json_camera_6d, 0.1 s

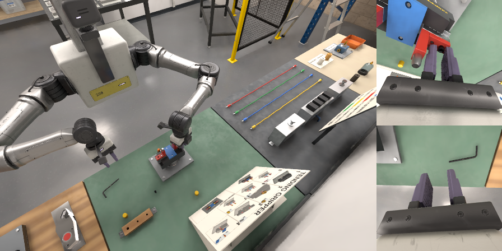R -328 146 744, 24 74 63, -70 58 -42, 28. L -31 88 847, 0 59 81, 57 -67 48, 13. Base. Camera 868, 0 -59 -81
{"right": {"position": [-0.328, 0.146, 0.744], "rotation": [0.674, 0.341, -0.655, -0.699, 0.580, -0.418], "gripper": 0.028}, "left": {"position": [-0.031, 0.088, 0.847], "rotation": [-0.819, -0.463, 0.340, 0.574, -0.665, 0.478], "gripper": 0.013}, "base": [0.000, 0.000, 0.000]}

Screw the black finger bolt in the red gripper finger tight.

{"right": {"position": [-0.328, 0.146, 0.745], "rotation": [0.674, 0.341, -0.655, -0.699, 0.580, -0.418], "gripper": 0.028}, "left": {"position": [-0.029, 0.082, 0.851], "rotation": [-0.997, -0.061, 0.050, 0.079, -0.808, 0.584], "gripper": 0.024}, "base": [0.000, 0.000, 0.000]}
